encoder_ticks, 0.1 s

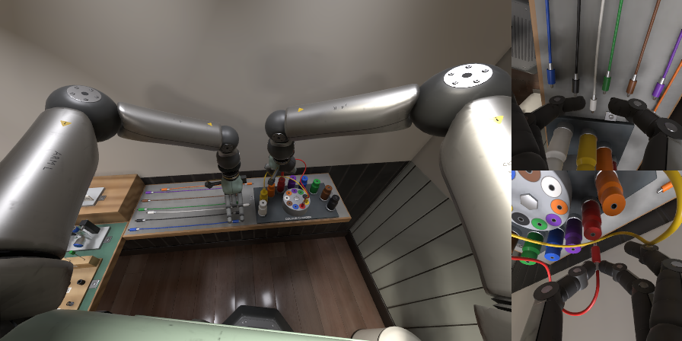R joints 109 9 -118 94 -69 -12 105, 632 -63 1007, 47 -14 -87, 35 93 4, 2, tips 0 -10 145, 23 42 147, 0 9 146, -23 41 147. L joints 102 22 -123 94 -60 9 -5, 542 129 909, 0 0 -100, 97 23 0, 25, tips 0 22 129, 23 -103 129, 0 -20 131, -23 -102 129. Torso joints 786. Base. Camera 137 7 1514, 69 6 -72, 8 -100 0
3283,2154,701,3115,1268,1908,3242,2,0,-10,145,23,42,147,0,9,146,-23,41,147,3207,2294,644,3121,1360,2147,1989,25,0,22,129,23,-103,129,0,-20,131,-23,-102,129,786,0,0,2048

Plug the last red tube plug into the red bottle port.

3271,2138,685,3130,1265,1854,3274,0,0,-2,141,23,41,147,0,-3,141,-23,41,147,3207,2294,644,3120,1360,2147,1989,25,0,23,129,23,-103,129,0,-20,131,-23,-102,130,786,0,0,2048
